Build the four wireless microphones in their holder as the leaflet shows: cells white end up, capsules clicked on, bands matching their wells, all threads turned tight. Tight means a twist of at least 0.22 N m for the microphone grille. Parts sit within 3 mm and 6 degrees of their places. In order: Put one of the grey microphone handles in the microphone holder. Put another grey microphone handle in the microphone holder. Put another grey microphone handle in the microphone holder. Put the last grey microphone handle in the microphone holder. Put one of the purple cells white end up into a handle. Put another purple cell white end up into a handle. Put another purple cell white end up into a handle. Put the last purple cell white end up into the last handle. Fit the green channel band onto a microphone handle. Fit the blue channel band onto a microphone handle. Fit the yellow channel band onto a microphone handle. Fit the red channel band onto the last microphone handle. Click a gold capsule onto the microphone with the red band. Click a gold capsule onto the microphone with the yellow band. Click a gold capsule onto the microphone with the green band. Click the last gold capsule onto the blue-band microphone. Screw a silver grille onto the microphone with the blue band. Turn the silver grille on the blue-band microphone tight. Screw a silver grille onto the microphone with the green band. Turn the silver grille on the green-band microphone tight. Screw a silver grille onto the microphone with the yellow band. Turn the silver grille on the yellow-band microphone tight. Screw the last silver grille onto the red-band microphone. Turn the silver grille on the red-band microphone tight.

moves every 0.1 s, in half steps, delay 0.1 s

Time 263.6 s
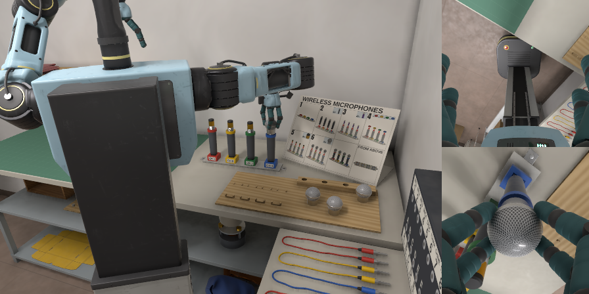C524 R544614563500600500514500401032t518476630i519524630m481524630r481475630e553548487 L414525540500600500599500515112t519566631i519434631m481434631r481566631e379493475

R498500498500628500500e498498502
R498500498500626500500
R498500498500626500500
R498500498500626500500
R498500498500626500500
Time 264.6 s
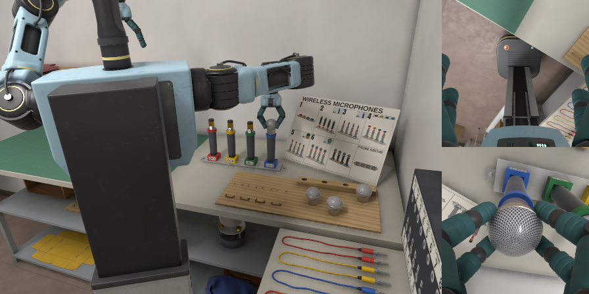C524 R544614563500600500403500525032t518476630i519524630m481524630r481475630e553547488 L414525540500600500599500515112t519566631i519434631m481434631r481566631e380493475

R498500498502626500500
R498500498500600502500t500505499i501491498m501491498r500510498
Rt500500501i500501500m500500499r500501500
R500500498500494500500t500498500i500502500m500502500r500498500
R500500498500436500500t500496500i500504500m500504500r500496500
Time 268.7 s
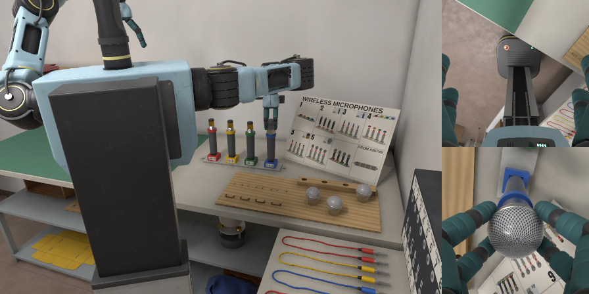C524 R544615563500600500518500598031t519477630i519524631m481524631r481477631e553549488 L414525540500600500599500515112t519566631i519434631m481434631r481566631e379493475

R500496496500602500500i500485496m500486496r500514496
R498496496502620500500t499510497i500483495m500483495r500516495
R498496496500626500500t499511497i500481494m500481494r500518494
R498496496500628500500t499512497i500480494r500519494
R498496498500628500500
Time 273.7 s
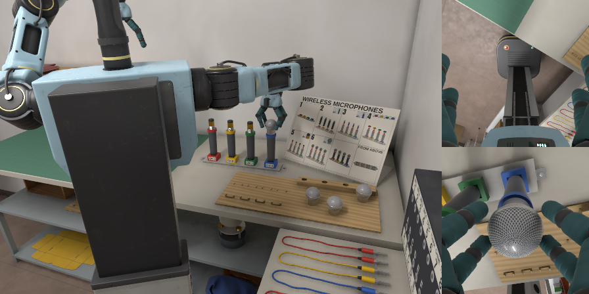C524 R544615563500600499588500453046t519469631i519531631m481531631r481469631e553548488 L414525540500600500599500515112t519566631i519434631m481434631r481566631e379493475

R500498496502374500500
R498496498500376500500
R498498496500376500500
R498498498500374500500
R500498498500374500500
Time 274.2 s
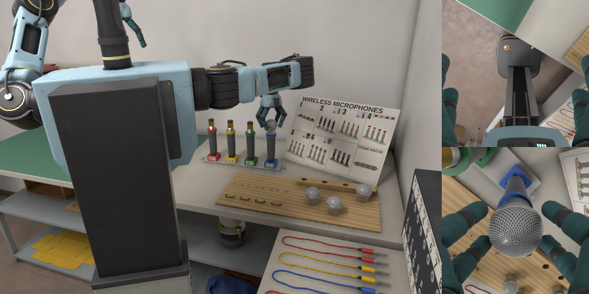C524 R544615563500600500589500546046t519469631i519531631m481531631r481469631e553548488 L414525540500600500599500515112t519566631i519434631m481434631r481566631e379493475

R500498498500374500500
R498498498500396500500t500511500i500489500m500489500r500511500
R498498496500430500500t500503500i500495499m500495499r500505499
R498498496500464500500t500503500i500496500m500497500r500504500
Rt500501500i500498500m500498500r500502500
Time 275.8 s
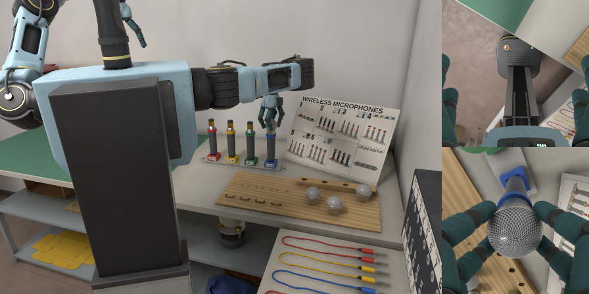C524 R544615563500600500578500563031t519476630i519523631m481525631r481476631e553548488 L414525540500600500599500515112t519566631i519434631m481434631r481566631e379493475

R498496496500628500500
R498496496500628500500
R498498496500628500500
R498498496500628500500
R498496496500628500500
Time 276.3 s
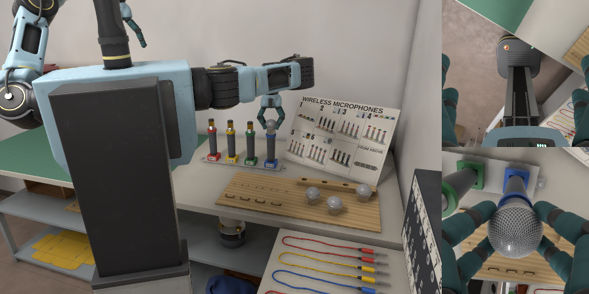C524 R544615563500600500595500469031t519476630i519523631m481525631r481476631e553548488 L414525540500600500599500515112t519566631i519434631m481434631r481566631e379493475

R498496498500628498500
R498498498500628498500
R498498498500626500500e498492504
R498498496500626500500
R500496496500628500500
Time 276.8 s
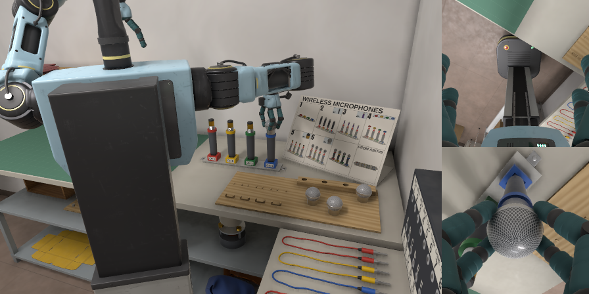C524 R544615563500600500526500403031t519476630i519523631m481525631r481476631e553548488 L414525540500600500599500515112t519566631i519434631m481434631r481566631e379493475

R500498496500628500500
R498498498500628500500
R498498498500628500500
R498496498500628500500
R498496498500628500500
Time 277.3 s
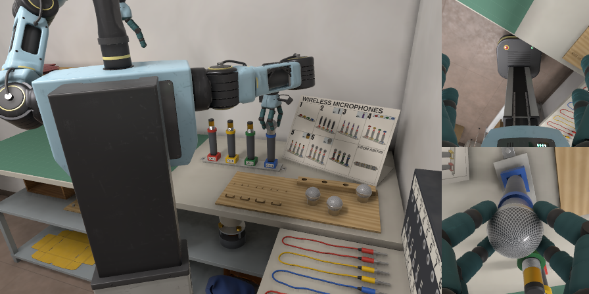C524 R544615563500600500433500425031t519476630i519523631m481525631r481476631e553548487 L414525540500600500599500515112t519566631i519434631m481434631r481566631e379493475

R498498498500628500500
R498498496500628500500
R498498496500628500500
R498498496500628500500e497496508
R498498496500628500500
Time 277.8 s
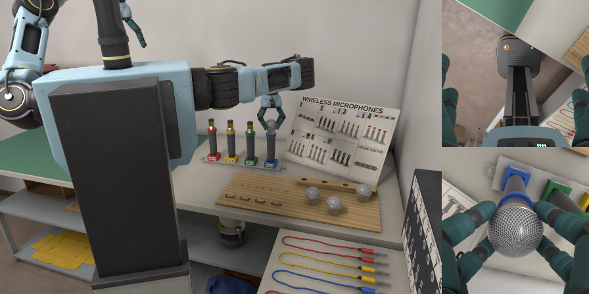C524 R544616563500600500401500515031t519476630i519523631m481525631r481476631e553548487 L414525540500600500599500515112t519566631i519434631m481434631r481566631e379493475

R498496498500628502500
R498498498500600502500t499505498i500490497m500490497r500510497
Rt500501500i500499500m500500499r500501500
R500496496500494500500t500498500i500502500m500502500r500498500
R500496496500436500500t500496500i500504500m500504500r500496500
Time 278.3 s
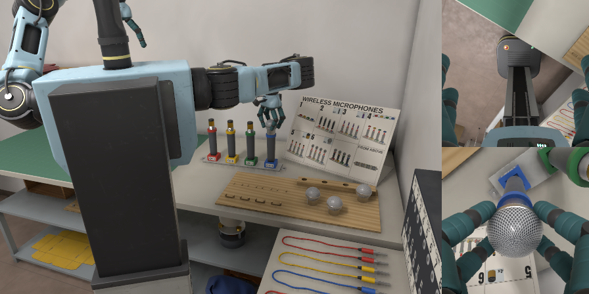C524 R544616563500600500444500583032t519475630i519524631m481525631r481475631e553548488 L414525540500600500599500515112t519566631i519434631m481434631r481566631e379493475

R498498498500398500500t500495500i500504500m500504500r500496500
R498498498500380500500t500497500r500497500
R498498498500376500500
R498498496500374500500i500503500r500498500e498496502
R498498496502374500500t499499500
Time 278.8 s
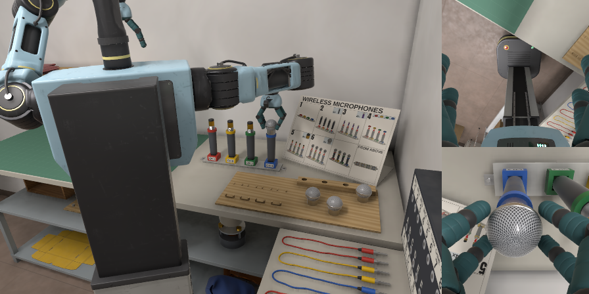C524 R544615563500600500404500527041t519471630i519528631m481530631r481471631e553548488 L414525540500600500599500515112t519566631i519434631m481434631r481566631e379493475

R498498496502374500500
R500498498502374500500t499498501
R500498498500374498500r500499500
R498498498500376498500
R498498496500376500500
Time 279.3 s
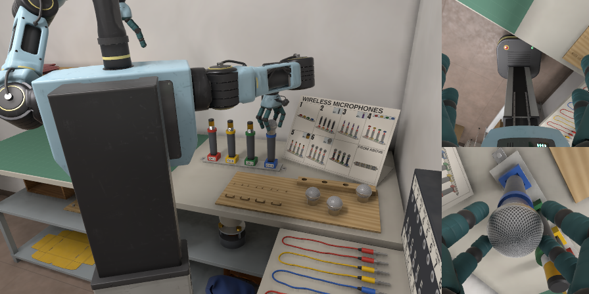C524 R544615563500600500424500435046t518469631i519530631m481530631r481470631e553548487 L414525540500600500599500515112t519566631i519434631m481434631r481566631e379493475

R498498496500376500500
R498498496502374500500m500501501e499498506
R498496498502374500500
R498496498502374500500
R498498496500376500500
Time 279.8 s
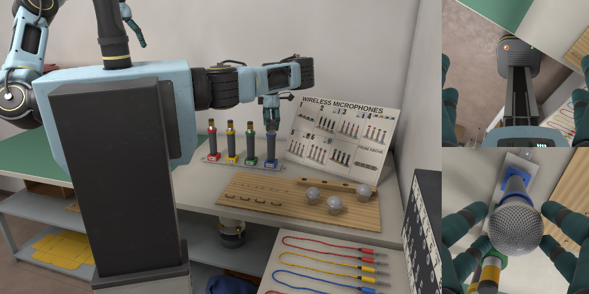C524 R544615563500600500511500401046t518469631i519531631m481531631r481469631e553548488 L414525540500600500599500515112t519566631i519434631m481434631r481566631e379493475

R498498496500376500500
R500498498500376500500
R500498498502374500500
R498498498502374500500e498496504
R498498496502374500500
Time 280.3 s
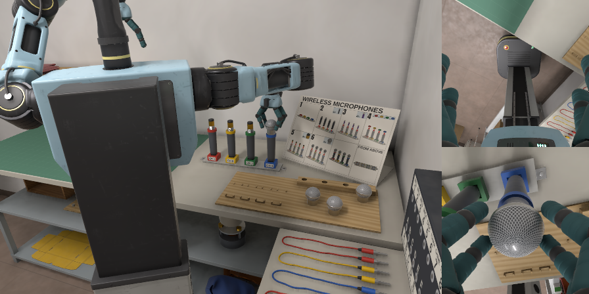C524 R544615563500600500588500453046t518469631i519531631m481531631r481469631e553549488 L414525540500600500599500515112t519566631i519434631m481434631r481566631e379493475

R498496498500376500500
R500498496500376500500
R498498498500374500500
R500498496500374500500
R498498498500374500500
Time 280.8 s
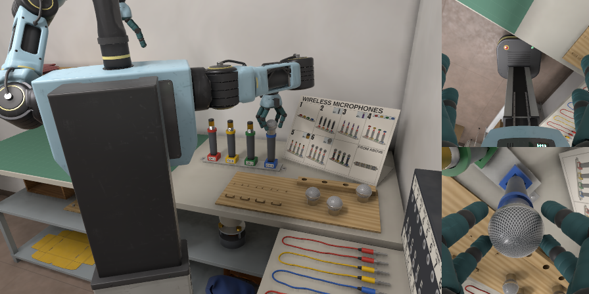C524 R544615563500600500589500546046t518469631i519531631m481531631r481469631e553548488 L414525540500600500599500515112t519566631i519434631m481434631r481566631e379493475

R498498498500376500500
R498498498500394500500t500511500i500490500m500489500r500511500
R498498496500430500500t500504499i500495499m500494498r500505499
R498498496500464500500t500504500i500496500m500495500r500503500
Rt500502499i500498499m500497499r500502499
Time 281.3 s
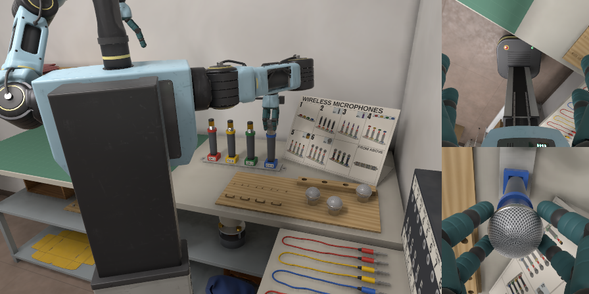C524 R544615563500600500523500597035t518475631i519526631m481526631r481474631e553549488 L414525540500600500599500515112t519566631i519434631m481434631r481566631e379493475

Rt500508499i500491498m500489498r500511498
Rt500513497i500483495m500482495r500518495
Rt500514496i500480494m500479493r500521494
Ri500480494
R500496498502522500500t500507498i500488497m500487496r500511497
R500496498502562500500i500489497m500488496r500510497e499496506
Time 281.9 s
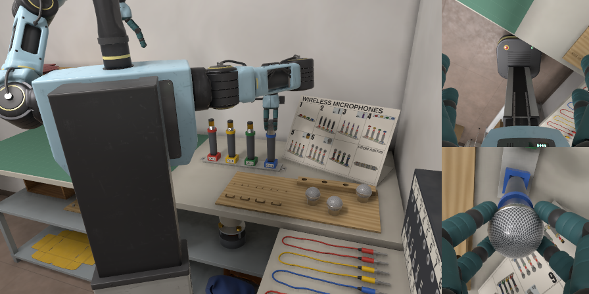C524 R544616563500600499518501598031t519477631i519524631m481525631r481476631e553549488 L414525540500600500599500515112t519566631i519434631m481434631r481566631e379493475

R498498498500598500500t500506499i500490498m500489497
R498498496500616500500t500507498i500488497m500487497r500511497
R498498496500622500500t500508498i500487497r500512497
R500498496500624500500t500509497i500486496m500485496r500513496
R500498498500624500500
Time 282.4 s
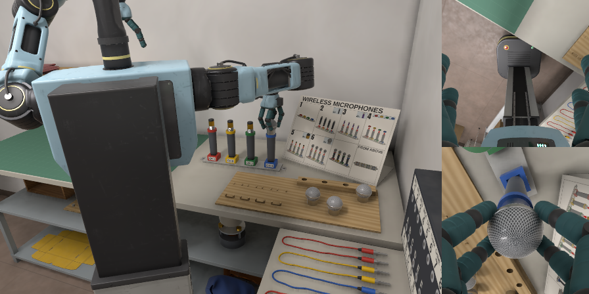C524 R544616563500600500576500565032t519476631i519524631m481525631r481476631e553548488 L414525540500600500599500515112t519566631i519434631m481434631r481566631e379493475

R498498498500624498500m500486496e497494506
R498498498500622498500
R498496498500622500500
R498496496500622500500
R498498496500624500500
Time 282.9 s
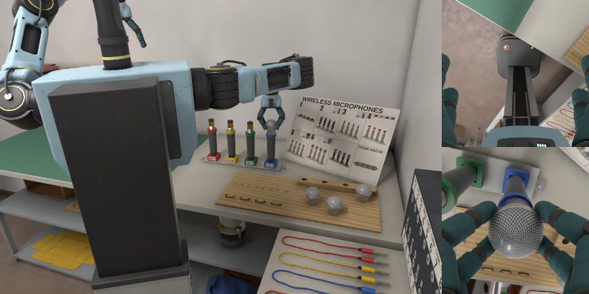C524 R544616563500600500597500475032t519477630i519524631m481525631r481476631e553548488 L414525540500600500599500515112t519566631i519434631m481434631r481566631e379493475

R498498496500612500500
R498496496500592500500t499508498i500487496
R498496496500576500500
R498496498500568500500
R498496498500564500500
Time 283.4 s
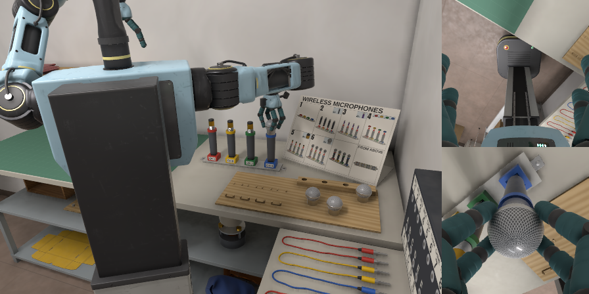C524 R544616563499600500549500413032t519476630i519524631m481525631r481476631e553548488 L414525540500600500599500515112t519566631i519434631m481434631r481566631e379493475

R498496496500564498500
R498496496500564498500
R498496496500564500500
R498496498500564500500t500506499i501489498m501488497r501510498
R498496498500564500500t500505499i501491498m501490497r501508498e497494506
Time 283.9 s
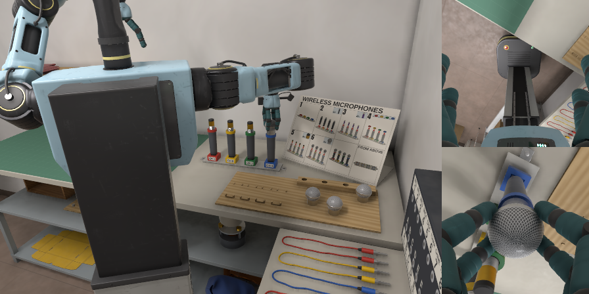C524 R544616563500600500501500400032t518476631i519524631m481525631r481476631e553549487 L414525540500600500599500515112t519566631i519434631m481434631r481566631e379493475

R498496498500564500500
R498498496500564500500
R498498496500564500500t500507498i501490497m501489497r501510497
R498498496500564500500t500508498i501489497m501487497r501511497
R498496498500558500500t500509498i501488497m501486496r501512497
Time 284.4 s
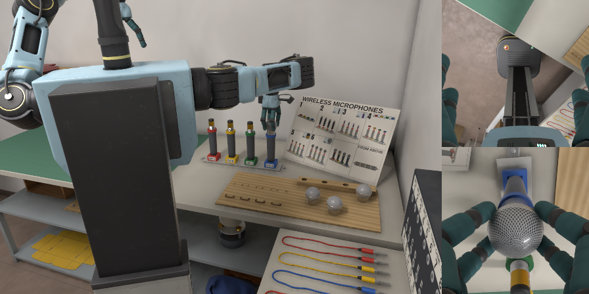C524 R544616563500600500453500412032t519476631i519524631m481525631r481476631e553548488 L414525540500600500599500515112t519566631i519434631m481434631r481566631e379493475

R498496498500544500500
R498498496500486500500
R498498496
hold
hold
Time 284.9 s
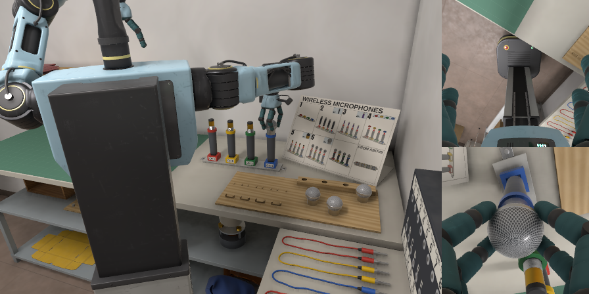C524 R544616563500600500441500419032t519476631i519524631m481525631r481476631e553548488 L414525540500600500599500515112t519566631i519434631m481434631r481566631e379493475

hold
Rt500505499i500492498m500491498r500507498
Rt500501500i500499500m500499500r500501500
Rt500498500i500502500m500502500r500498500
Rt500496500i500504500m500504500r500496500
Rt500493500i500507500m500507500r500493500
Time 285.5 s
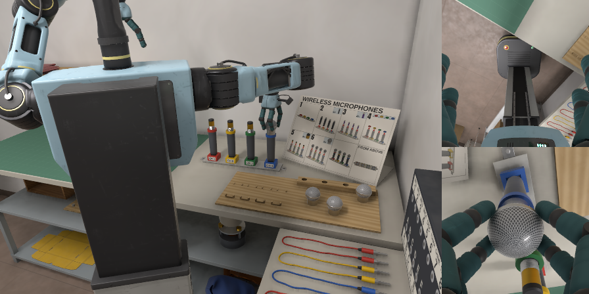C524 R544616563500600500443500418035t519474631i519526631m481527631r481474631e553548488 L414525540500600500599500515112t519566631i519434631m481434631r481566631e379493475

Rt500493500i500507500m500507500r500492500
Ri500505500m500504500r500495500
Rt499498500i500502500
hold
R498496498
R498488498
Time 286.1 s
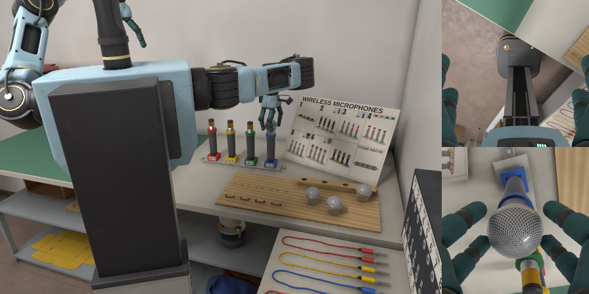C524 R544616563500600500443500418049t518467631i519532631m481533631r481467631e553548488 L414525540500600500599500515112t519566631i519434631m481434631r481566631e379493475

R498472498
R499454494
R505440489500496500500
R512438481500488500500
R525450469500476500500
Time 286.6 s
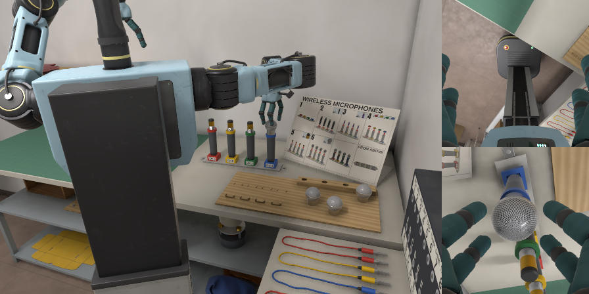C524 R545608562500600500444500417049t518467631i519532631m481533631r481467631e554547486 L414525540500600500599500515112t519566631i519434631m481434631r481566631e379493475

R538466454500466500500
R547482445500460500500
R550494441500456500500
R550504441500456500500
R548510441500454498500
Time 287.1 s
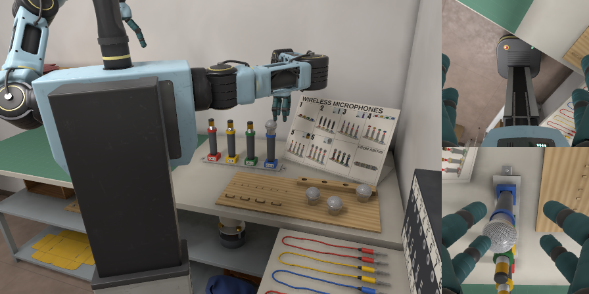C524 R554602552499600501469500405049t518467631i519532631m481533631r481467631e559545476 L414525540500600500599500515112t519566631i519434631m481434631r481566631e379493475

R548514441498454498500
R548518441498454500500
R550522441498454500500
R548524441500454500500
R549526443500454500500
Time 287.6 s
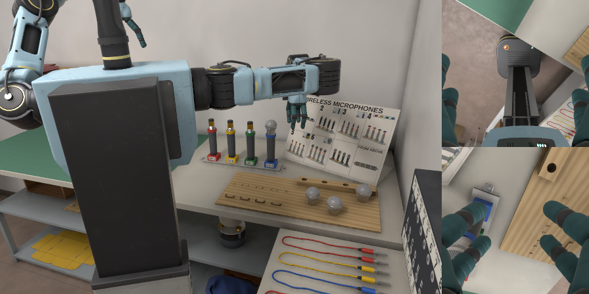C524 R566607540500600500505500400049t518467631i519532631m481533631r481467631e563546464 L414525540500600500599500515112t519566631i519434631m481434631r481566631e379493475

R549526443500454500500
R549528443500454500500
R549528443500454498500i500501500e502504458
R548530441500454498500e502506460
R548528441500454500500e502506462 Le502500502
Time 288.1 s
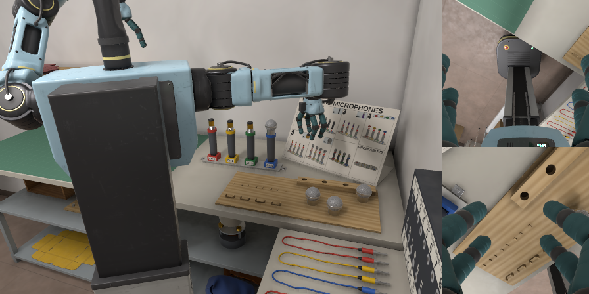C524 R577613527500600500540500408049t518467631i519533631m481533631r481467631e565546453 L414525540500600500599500515112t519566631i519434631m481434631r481566631e379493475

R549528443500454500500
R549528443500454500500
R549530443500454498500
R549528443500454500500
R549528443500454500500
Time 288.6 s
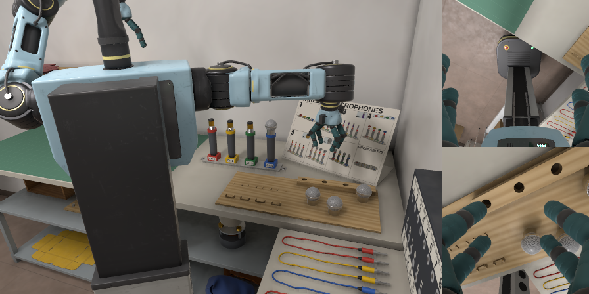C524 R589620515500600500570500428050t518467631i519533631m481533631r481467631e565547445 L414525540500600500599500515112t519566631i519434631m481434631r481566631e379493475

R549528443502454500500
R548528441502454498500
R548528441500454498500t500499500m500501500e496508480
R546528441500454500500
R547530445500454500500
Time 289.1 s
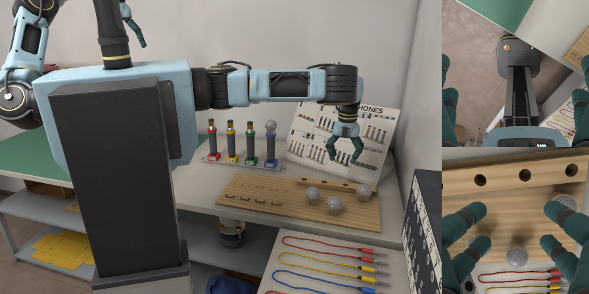C524 R600627502500600500591500458050t518467631i519533631m481533631r481467631e565547439 L414525540500600500599500515112t519566631i519434631m481434631r481566631e379493475

R547530445500456500500
R547530447500458498500
R543534450500460498500
R536536456500466498500
R523538468500476500500
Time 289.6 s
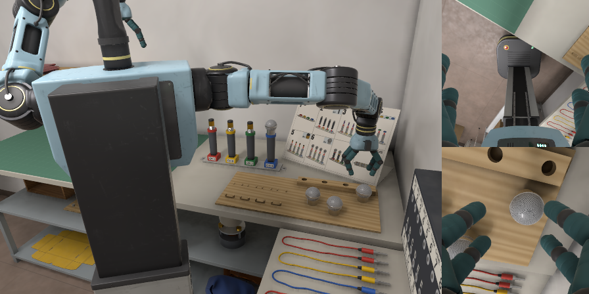C524 R611635491499600500599501490051t518466631i519533631m481533631r481467631e565548438 L414525540500600500599500515112t519566631i519434631m481434631r481566631e379493475

R514532481502486500500
R505520491502492498500
hold
hold
hold
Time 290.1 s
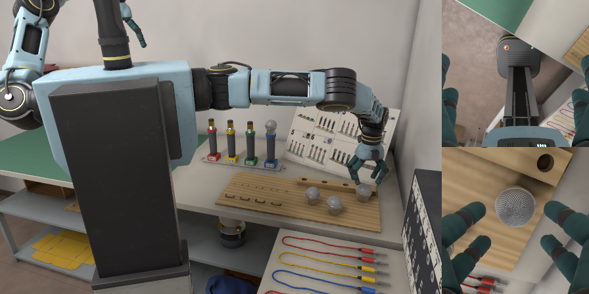C524 R613640488500600500600500499051t518466631i519533631m481533631r481467631e565550440 L414525540500600500599500515112t519566631i519434631m481434631r481566631e379493475

R498510498
R498526498
R498542498e503518528
R498548498500500500500
R498544498
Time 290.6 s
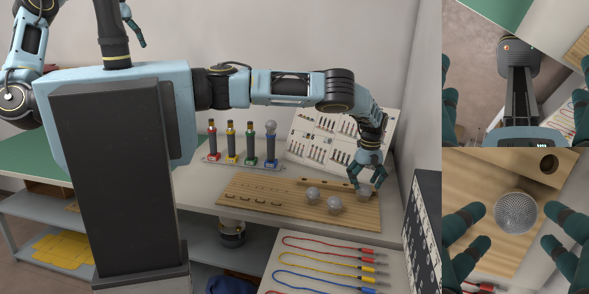C524 R613646488500600500600500499051t518466631i519533631m481533631r481467631e565551442 L414525540500600500599500515112t519566631i519434631m481434631r481566631e379493475

R498534498
R498520498
Re502496520
hold
R498498496
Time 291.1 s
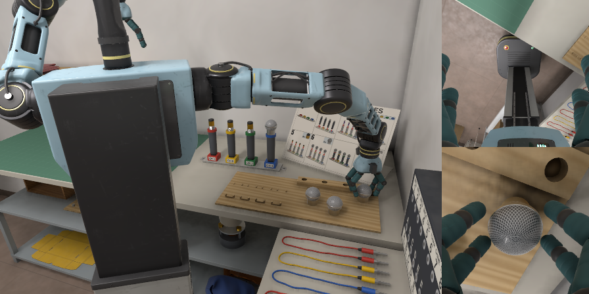C524 R613652488500600500600500499051t518466631i519533631m481533631r481467631e565553448 L414525540500600500599500515112t519566631i519434631m481434631r481566631e379493475

hold
Rt500506500i500494500m500494500r500506500
Rt500512500i500488500m500488500r500512500
Rt500512500i500488500m500488500
Rt500502499i500496499m500495499r500504499
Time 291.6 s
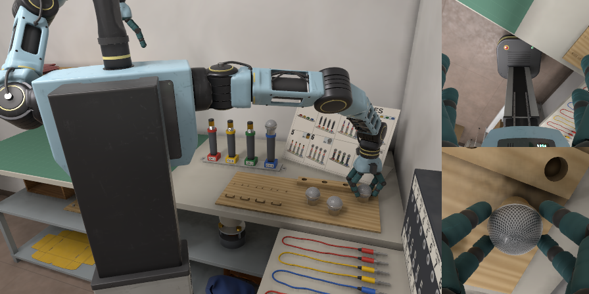C524 R613652488500600500600500499037t518474631i519527631m481527632r481474631e565552448 L414525540500600500599500515112t519566631i519434631m481434631r481566631e379493475

Rt500504498i500492497m500491497r500507498
Rt500509497i500485495m500484495r500514496
R498494498t500511497i500484495m500483494r500516495
R496480498m500484495
R490464501500498500500
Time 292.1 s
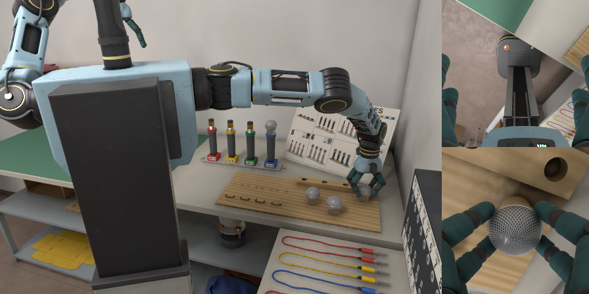C524 R613652488500600500600500499033t519475630i519524630m481525631r481476631e565552448 L414525540500600500599500515112t519566631i519434631m481434631r481566631e379493475

R475448512500492500500
R458440526500484500500
R440438542500476500500
R425442552500470500500
R414448561500464500500e499492486
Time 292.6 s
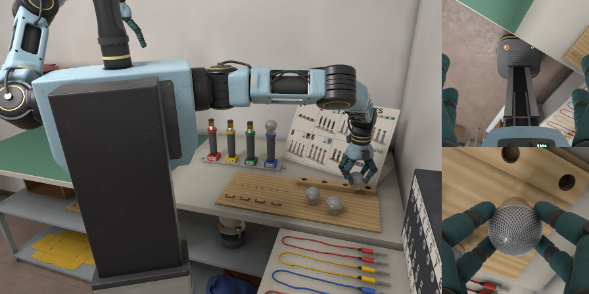C524 R606641494500600500600500510032t519475630i519524630m481524631r481476630e565548441 L414525540500600500599500515112t519566631i519434631m481434631r481566631e379493475

R406450566500462500500
R400452568500460502500
R398452568500460502500
R398454568500460502500
R398454570500460502500
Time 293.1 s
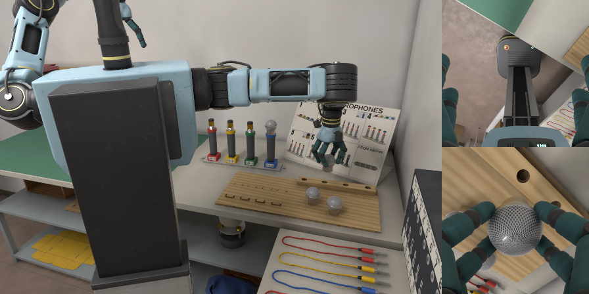C524 R585630508501600500592499538032t519475630i519524630m481524631r481476630e565546439 L414525540500600500599500515112t519566631i519434631m481434631r481566631e379493475

R398452570500460502500
R398452570500460502500
R398452568500460500500
R398454568500460500500
R400454568500458500500
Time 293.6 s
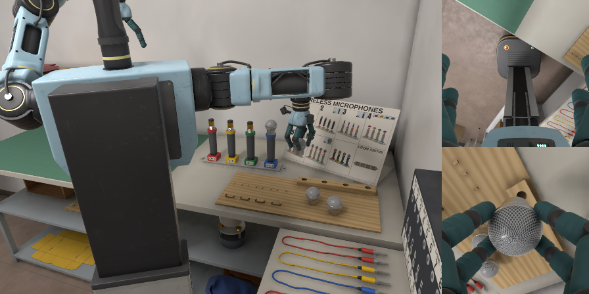C524 R562620525501600500576500565032t519475630i519524630m481524631r481476630e565546449 L414525540500600500599500515112t519566631i519434631m481434631r481566631e379493475

R400452570500458502500
R405452574500460502500
R407452577500460502500
R410452581500458500500
R416452587500458500500e462490602 Le502502504
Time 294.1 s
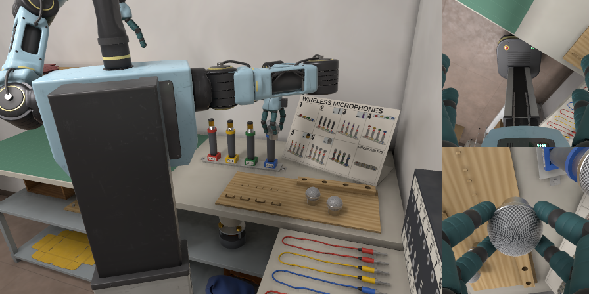C524 R541610542500600499552501586032t519475630i519524630m481524631r481476630e563547466 L414525540500600500599500515112t519566631i519434631m481434631r481566631e379493475

R427454594502458500500
R438454601502460500500
R447462598502462500500
R457470591502466500500
R471488569502474500500
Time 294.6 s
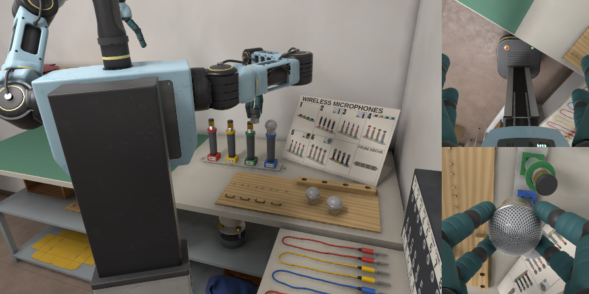C524 R526600563500600499523501597032t519475630i519524630m481524631r481476630e552544489 L414525540500600500599500515112t519566631i519434631m481434631r481566631e379493475

R482504544502484500500
R492508521
hold
R500500498
R500500496502500500500
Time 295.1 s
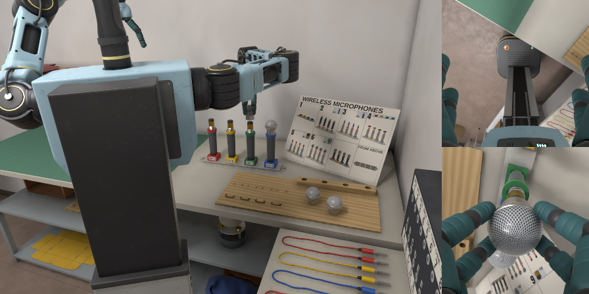C524 R523600572500600499513501599032t519475630i519524630m481524631r481476630e544544498 L414525540500600500599500515112t519566631i519434631m481434631r481566631e379493475

hold
hold
R498500498
R498502496
R500504496502498500500
